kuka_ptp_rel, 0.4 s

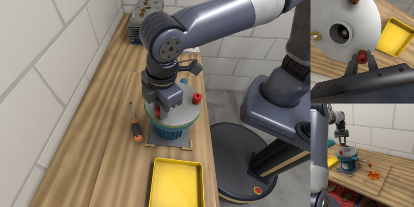R joints -53 45 52 0 83 -13, 397 456 217, 0 0 -100, -91 40 1, 26. Torso joints 518. Base. Camera 262 693 596, 33 -52 -78, -85 -53 0

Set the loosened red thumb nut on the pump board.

PTP_REL {A1 0.02, A2 -0.01, A3 -0.02, A4 -0.01, A5 0.06, A6 -51.70}
GRIP(0.0)
